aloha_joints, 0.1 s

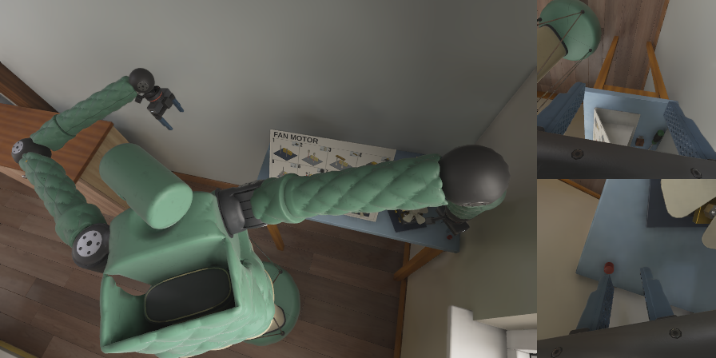R joints 34 132 -115 107 131 -14 22, -63 -914 99, 2 -14 -99, 99 12 0, 32. L joints 91 36 -80 117 104 -90 -43, 622 8 383, -12 -17 -98, 82 -58 0, 90. Torso joints 906. Base. Camera -312 -313 1296, 49 1 -87, -24 -96 -15
[1.596, 0.626, -1.401, 2.037, 1.811, -1.570, -0.754, 0.82, 0.601, 2.298, -2.005, 1.870, 2.290, -0.252, 0.389, 0.29, 0.906, 0.000, 0.000, 0.000]

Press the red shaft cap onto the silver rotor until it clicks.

[1.596, 0.626, -1.401, 2.037, 1.811, -1.570, -0.755, 0.82, 0.579, 2.250, -2.040, 1.824, 2.347, -0.189, 0.497, 0.29, 0.906, 0.000, 0.000, 0.000]
